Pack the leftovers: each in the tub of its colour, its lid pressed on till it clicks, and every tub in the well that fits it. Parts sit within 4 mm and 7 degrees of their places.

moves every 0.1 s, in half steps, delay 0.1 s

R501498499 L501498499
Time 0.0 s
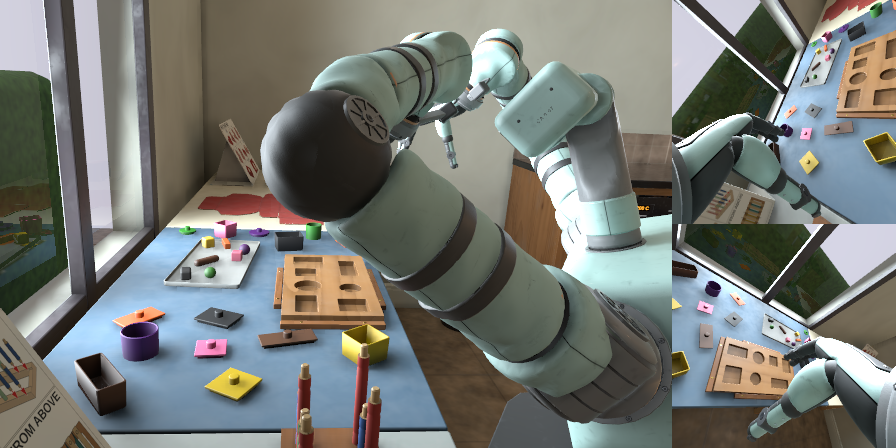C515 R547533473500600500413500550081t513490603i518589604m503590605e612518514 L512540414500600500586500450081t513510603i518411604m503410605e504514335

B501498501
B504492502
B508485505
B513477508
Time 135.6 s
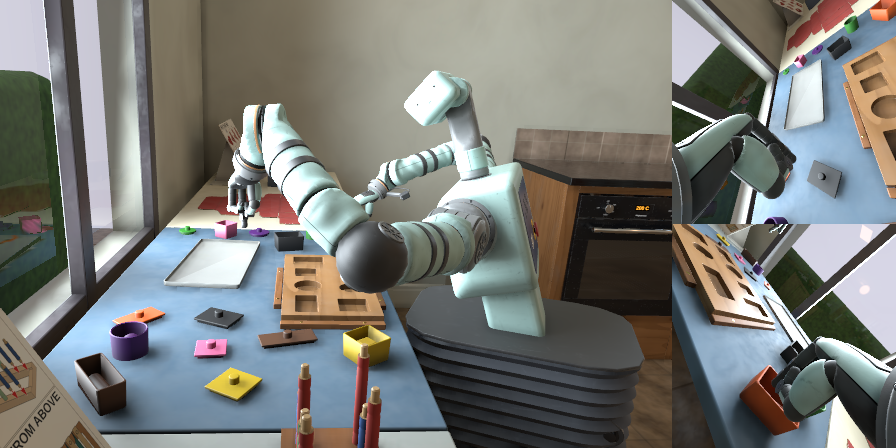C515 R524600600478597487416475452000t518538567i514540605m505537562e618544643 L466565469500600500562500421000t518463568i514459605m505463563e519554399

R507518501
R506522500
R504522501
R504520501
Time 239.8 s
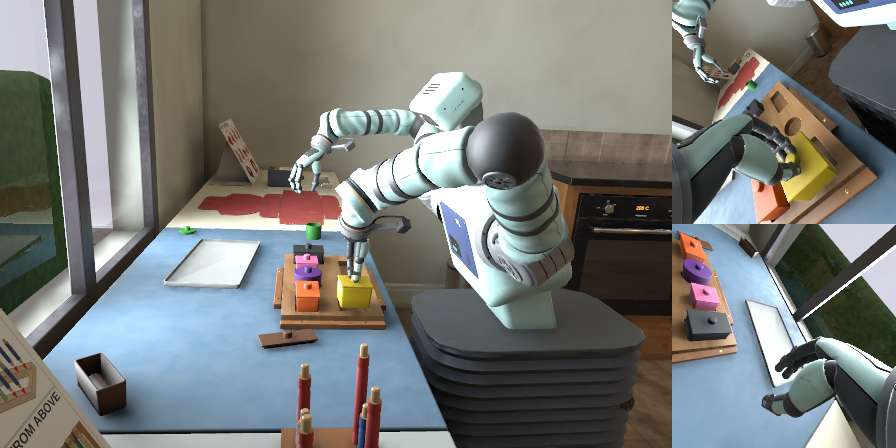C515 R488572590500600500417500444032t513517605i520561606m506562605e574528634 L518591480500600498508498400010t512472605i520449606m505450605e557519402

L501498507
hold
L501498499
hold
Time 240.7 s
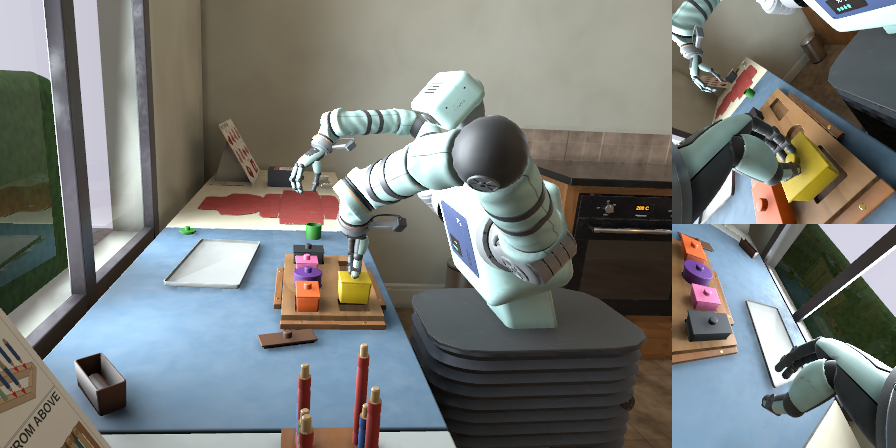C515 R488572590500600499417499444032t513517605i520561606m506562605e574528634 L518591483500600500504500400010t512472605i520449606m505450605e554520403

L504500499496500504500
L506504500492500508500e497494508
L506506503492500508500
L506506503494500506500
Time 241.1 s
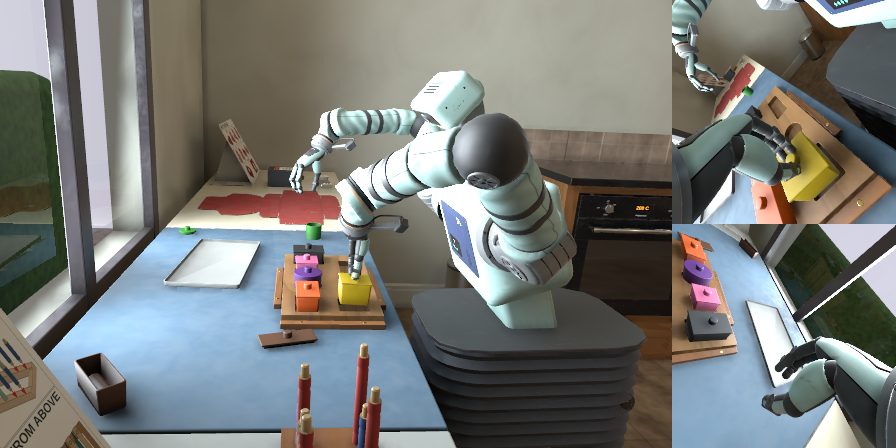C515 R488572590500600499417499444032t513517605i520561606m506562605e574528634 L519592483497600497504497400010t512472605i520449606m505450605e554519404

L504508501e492506503
L504510501e489512497
L506506503e489510500
L508500506e492508500
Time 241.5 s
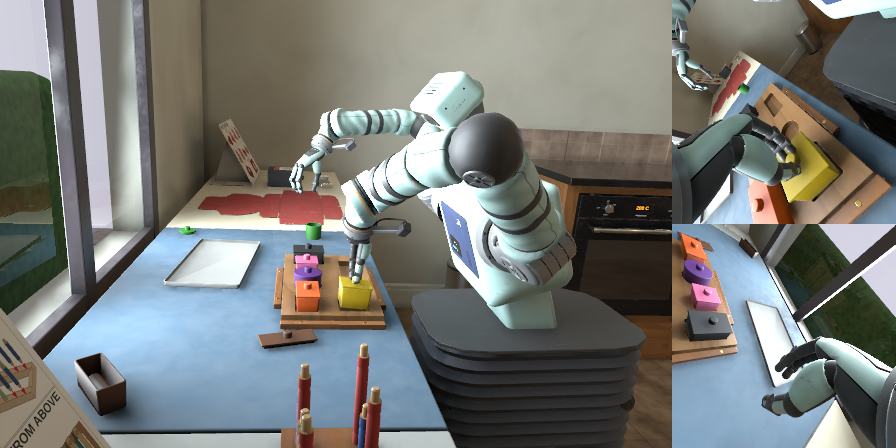C515 R488572590500600499417499444032t513517605i520561606m506562605e574528634 L519594484494600494504494400010t512472605i520449606m505450605e553520405

L506504500508500494500e489530483
L497508492516498487500
L493512487513498490500
L494514492
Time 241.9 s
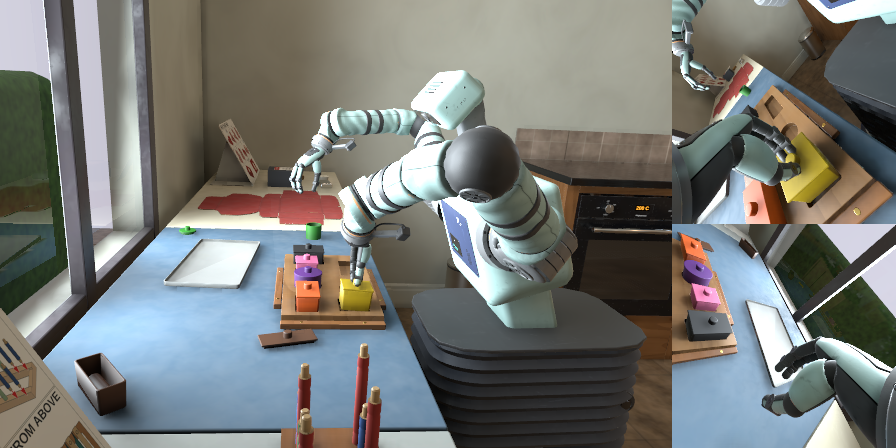C515 R488572590500600499417499444032t513517605i520561606m506562605e574528635 L519596484499600500505500400010t512472605i520449606m505450605e551525401

L499506496
hold
hold
L503498500
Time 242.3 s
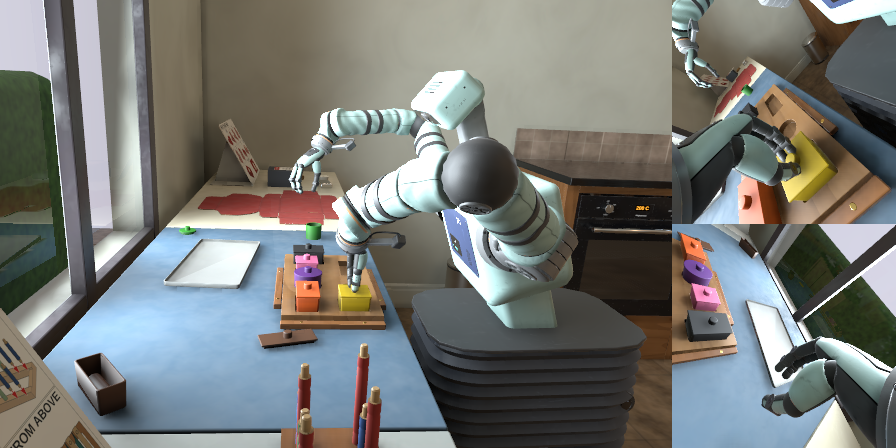C515 R488572590500600499417499444032t513517605i520561606m506562605e574528634 L518598483501600502505502400010t512472605i520449606m505450605e551527400

Lt500498499i500502499m500501500
Lt500499500i500501500
Lt500501500i500499500m500499500
Lt500501500i500498500m500498500
Lt500502500i500498500m500497500
Lt500503500i500497500m500497500
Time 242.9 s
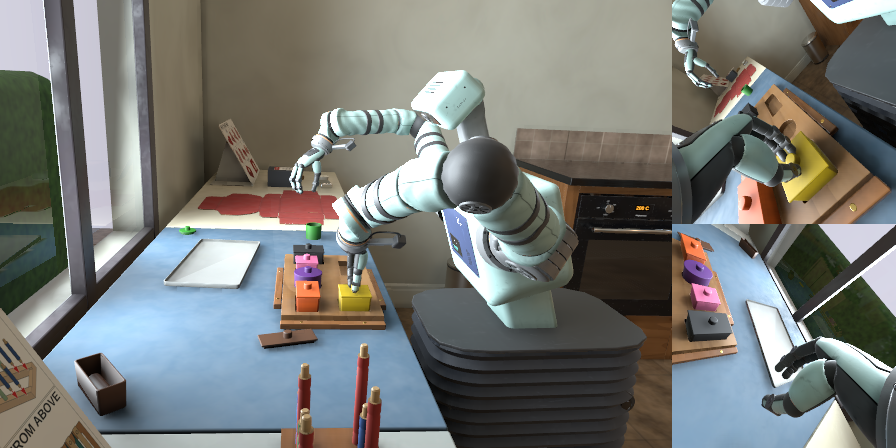C515 R488572590500600499417499444032t513517605i520561606m506562605e574528635 L519598483501600502505502400013t512474605i520448606m505449606e550527400

Lt500505500i500494500m500495500
Lt501505500m500495500
hold
hold
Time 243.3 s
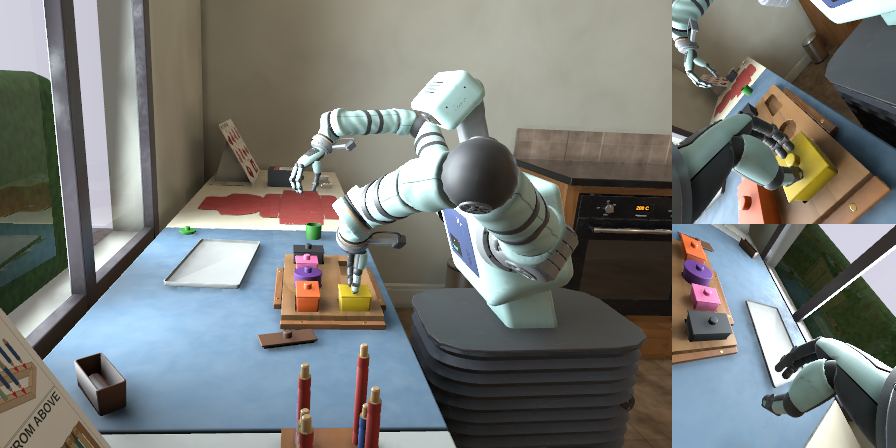C515 R488572590500600499417499444032t513517605i520561606m506562605e574528635 L519598483501600502505502400023t512478605i520442606m505443606e550527400

hold
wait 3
L503476500497500500500t500504500i500497500m500496500e501506496
L503454500496500501500e507504493
L501436499496500501500e511494494
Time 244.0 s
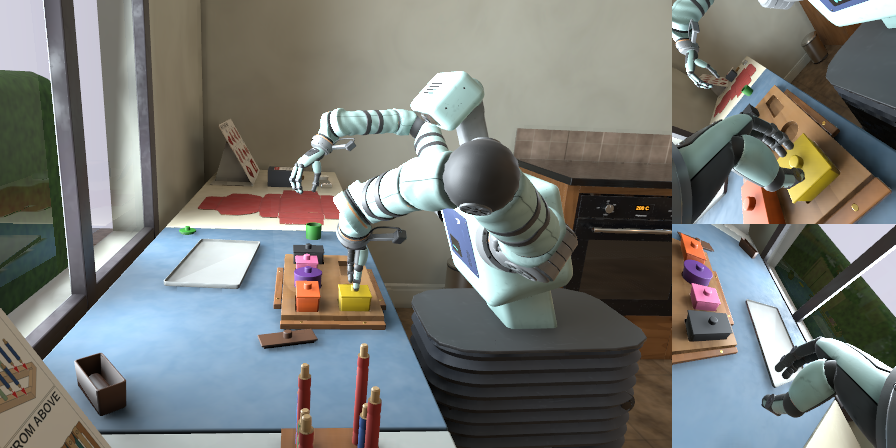C515 R488572590500600499417500444032t513517605i520561606m506562605e574528634 L519595483501600501505501400028t513481605i520440606m505440606e551527400

L501426499
L503436500
L503456500
L501476499
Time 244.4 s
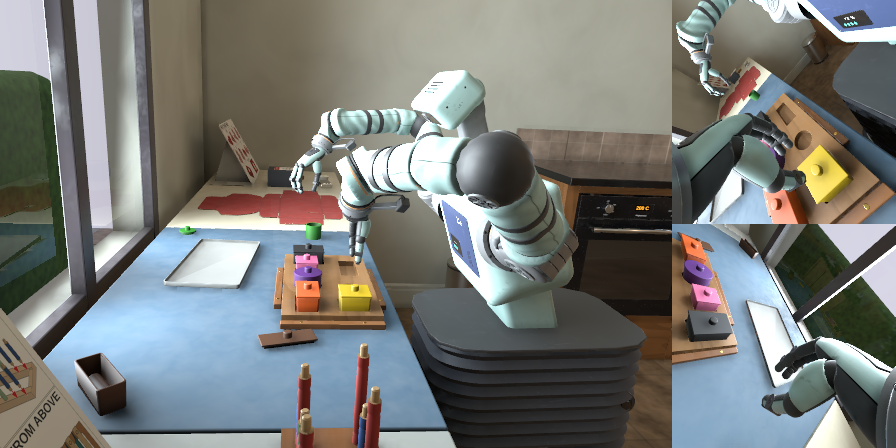C515 R488572590500600499417499444032t513517605i520561606m506562605e574528635 L519581483500600499505499400032t513483605i520439606m505438606e554525399

hold
hold
hold
L500496497
L496494490500498503500
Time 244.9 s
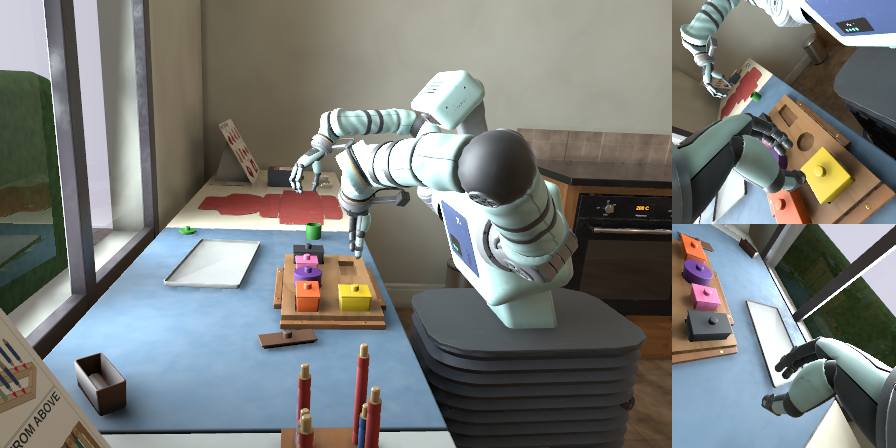C515 R488572590500600499417499444032t513517605i520561606m506562605e574528634 L519579483500600499505499400032t513483605i520439606m505438606e555524399

L490488476497494506500
L482482459494490506500e524494490
L476474442493488507500e534492486
L472466426493484510500e542498477
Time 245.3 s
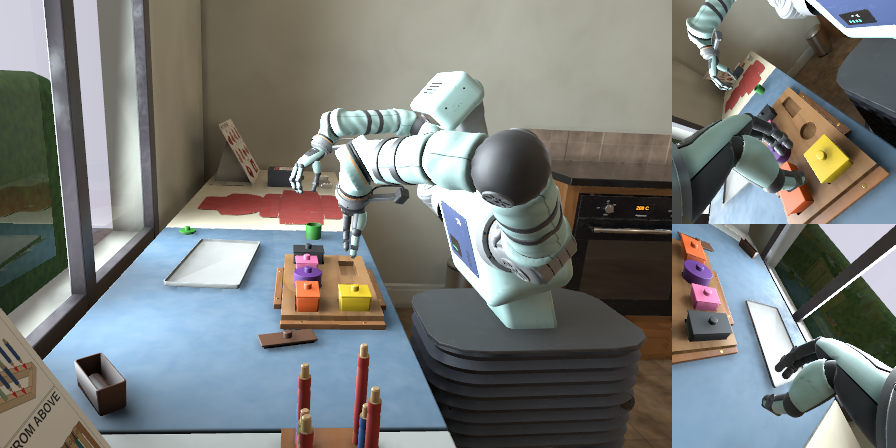C515 R488572590500600499417499444032t513517605i520561606m506562605e574528634 L515577476497600496511497401032t513483605i520439606m505438606e558524397

L470460414493480513500e551502472
L473458402496478513500e555510467
L477456393499476510500e555522465
L484460388500476508500e552534462
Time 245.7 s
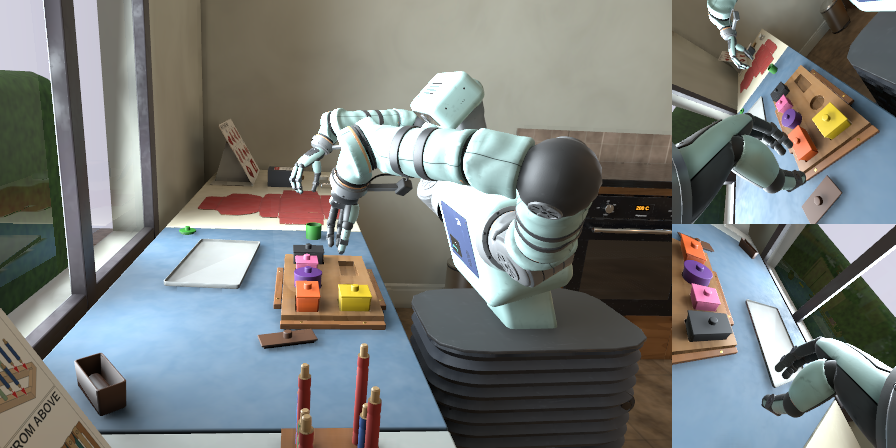C515 R488572590500600499417499444032t513517605i520561606m506562605e574528634 L507567453488599492528496404032t513483605i520439606m505438606e573527388

L490470388504480507500e544550462
L493480397508484503500e533560465
L496494411511490500500e517570466
L494508429514496497500e499574473
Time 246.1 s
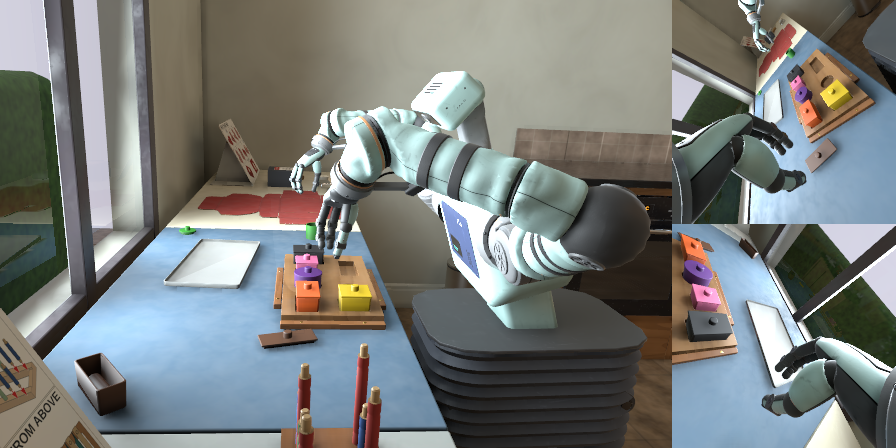C515 R488572590500600499417499444032t513517605i520561606m506562605e574528634 L505563433486599497539502408032t513483605i520439606m505438606e580537381

L490520453514504494500e477576480
L484530476510512493500e458574489
L479532499507518493500e441562497
L475532520506524492500e429554508
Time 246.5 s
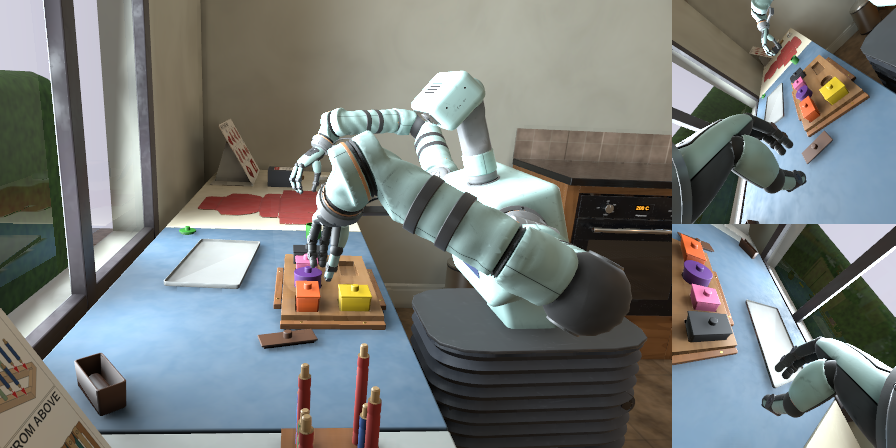C515 R488572590500600500417499444032t513517605i520561606m506562605e574528634 L502569425491599508534510407032t513483605i520439606m505438606e576554376

L470528535501528493500e418548517
L472520548497530494500
L475516554494530497500
L476508552493528499500
